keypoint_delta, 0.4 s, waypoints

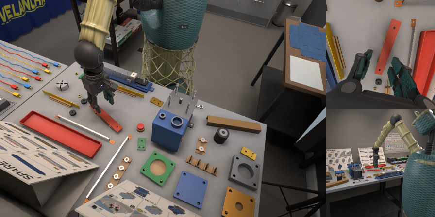R -200 590 485, -1 100 1, -67 0 -75, 52. Base. Camera 668, 6 78 62, 100 -8 0

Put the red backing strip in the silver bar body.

R507526478500501498499500499 B500500500
